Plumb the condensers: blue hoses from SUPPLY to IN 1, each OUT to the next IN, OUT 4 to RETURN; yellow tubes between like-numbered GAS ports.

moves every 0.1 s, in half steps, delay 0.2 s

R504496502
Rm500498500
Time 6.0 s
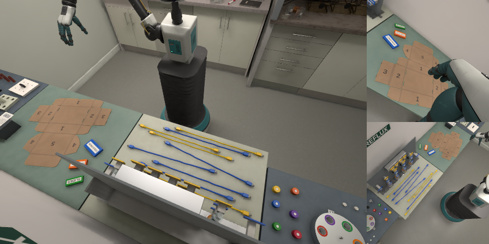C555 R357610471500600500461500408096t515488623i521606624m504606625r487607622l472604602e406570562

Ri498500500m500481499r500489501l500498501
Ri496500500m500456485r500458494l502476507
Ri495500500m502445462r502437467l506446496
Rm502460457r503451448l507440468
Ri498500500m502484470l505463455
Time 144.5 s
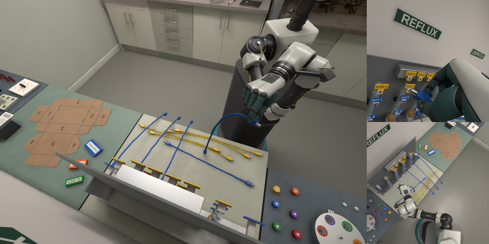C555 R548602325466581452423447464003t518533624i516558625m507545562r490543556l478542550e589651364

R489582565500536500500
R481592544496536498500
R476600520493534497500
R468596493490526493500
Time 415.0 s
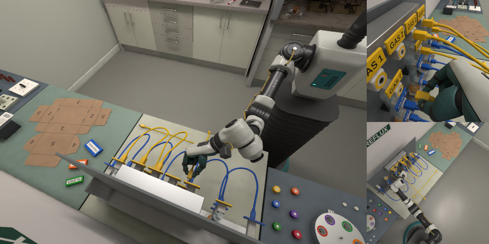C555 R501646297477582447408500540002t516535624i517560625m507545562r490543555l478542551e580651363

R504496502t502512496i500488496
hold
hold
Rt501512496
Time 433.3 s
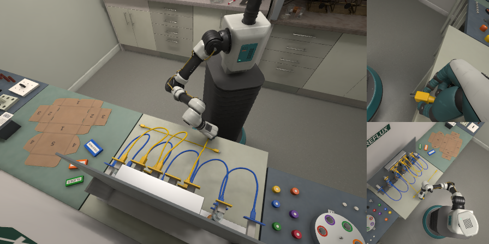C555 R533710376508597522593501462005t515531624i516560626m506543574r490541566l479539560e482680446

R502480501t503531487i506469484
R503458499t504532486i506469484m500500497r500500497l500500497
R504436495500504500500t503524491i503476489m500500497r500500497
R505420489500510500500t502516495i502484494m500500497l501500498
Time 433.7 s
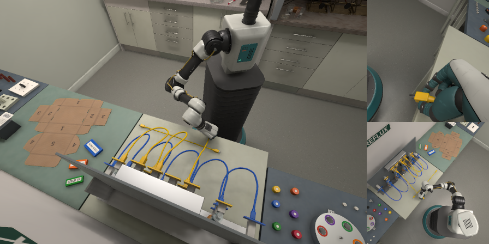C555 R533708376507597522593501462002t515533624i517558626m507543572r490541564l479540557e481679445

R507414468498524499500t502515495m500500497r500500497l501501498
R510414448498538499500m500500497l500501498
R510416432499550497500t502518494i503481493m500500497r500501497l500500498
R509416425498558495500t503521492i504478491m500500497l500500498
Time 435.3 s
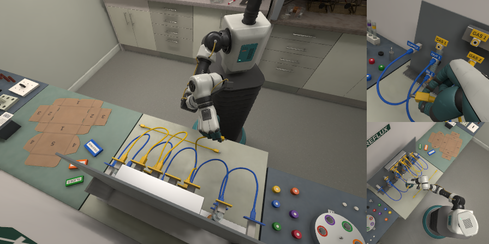C555 R530641330539589475482481404003t514533624i516558626m507545563r490543556l478542551e507673405

R471460476495556482500
R470466478497558483500
R468474479498558484500
R466482483499558487500
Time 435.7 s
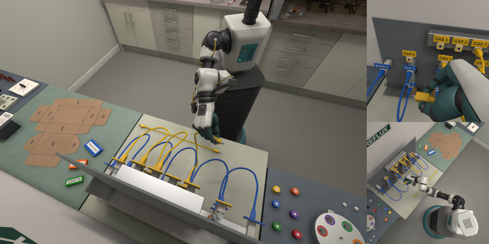C555 R524631322538581456442484420003t514533624i516558626m507545563r490543556l478542551e521670396

R462488483499560488500
R462492483500560491500
R461496480500560496500
R461498480500560496500
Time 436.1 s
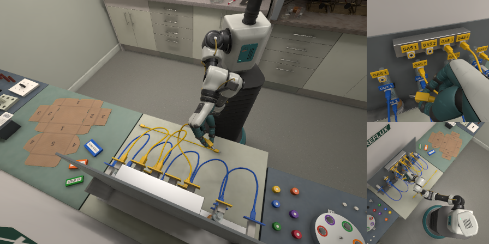C555 R515627317524577441412492453003t514533624i516558626m507545563r490543556l478542551e533665391

R462500481499560497500
R462500481499560497500t504528488i505472486
R465502480499560497500t503520493i503480491r500501499l500500499
R468504479497556497500t503514495i502484494
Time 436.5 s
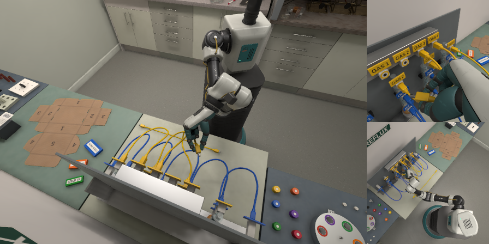C555 R506627313500576435400496495003t514533624i516558626m507545563r490543556l478542551e538659387

R472502474497546497500t503516495i503483493
R474500471499534497500t503520494i504480492
R477498468499520497500t502523492i504477490l500500501
R484498467t503526490i504474488r500500501
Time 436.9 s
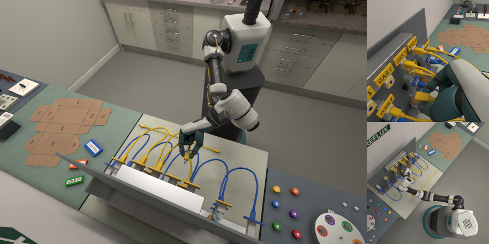C555 R498628307476576439406499535004t515533624i516558626m507545563r490543555l478542550e539650383

R490496474t503528488i502471486
R493496482t505531487i504469484
R497496492t504528488i504472486
Rt503519493i503479491r500500499l501500499
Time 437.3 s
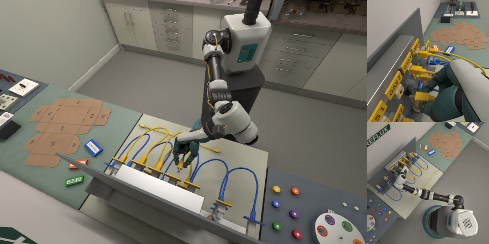C555 R493628300472576441410500544003t514533624i517558626m507545563r490543556l478542551e538642380

Rt503514495i503484494
Ri501484494
hold
hold
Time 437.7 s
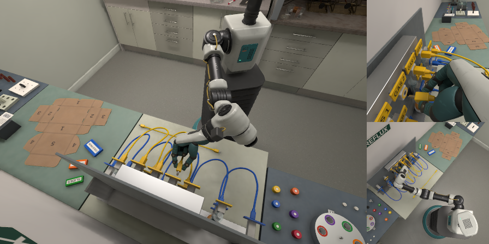C555 R492628299472576441410500543003t514533624i519558626m507545563r490543555l478542550e538640380

hold
R502494505
hold
hold
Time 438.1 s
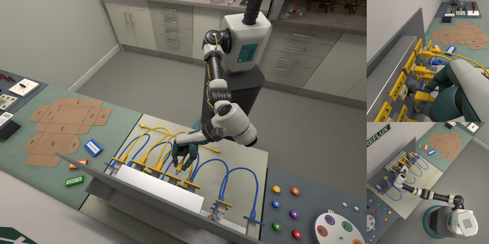C555 R492628299472576441410500543004t516532624i516558626m507545563r490543555l478542550e538640380

hold
R499496497
R494494493499498502500
R493494490
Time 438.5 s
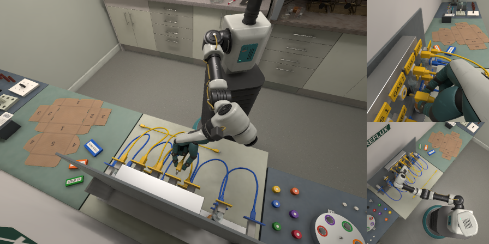C555 R493628299472576441410500543004t516532624i516558626m507545563r490543555l478542550e538641380

R495494491500498500500
R499494493
R500496496
hold
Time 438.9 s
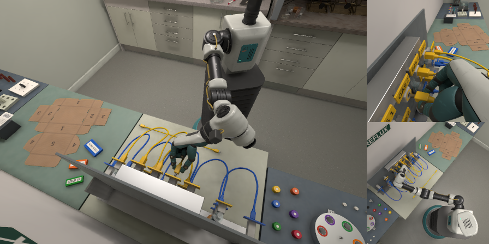C555 R491628297472576441409500542004t516532624i516558626m507545563r490543555l478542550e537639379

R500496500t501517495i503483493l500500501
Rt501520494i504480492
Rt502523492i504477490
Rt502525490i502474487
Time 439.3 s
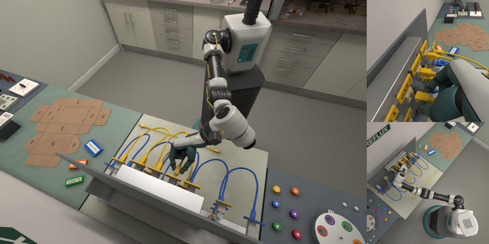C555 R491628296472576441409500542004t515532624i516558626m507545563r490543555l478542550e537637379

Rt503527488i500471485
Rt505525490i504474487
Rt505528489i505472486
R501498498t506530487i506469484
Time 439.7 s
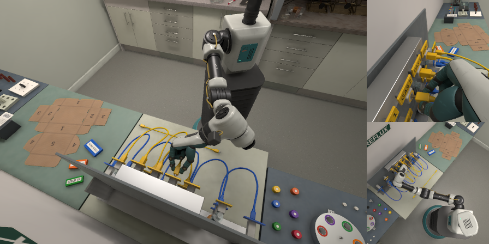C555 R490628296472576441409500542003t513533624i516558626m507545563r490543555l478542551e537637379

R499500493t505531487
R499500488
R499502487
R499504482
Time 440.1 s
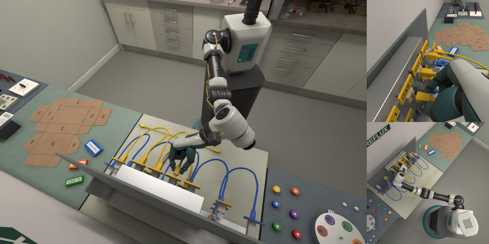C555 R490628295472576441409500542003t513533624i516557626m507545563r490543555l478542551e537637379

R500504485
hold
R501502487
hold
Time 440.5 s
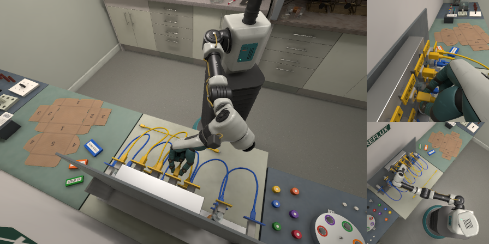C555 R490628294472576441410500543002t512534624i516558626m507545563r490543555l478542551e537635378

Rt508530487
Rt509532486i507466482
R501500494t509533485i508465481
R501498498t506526490i505473487
R502498501t502509497i502490497
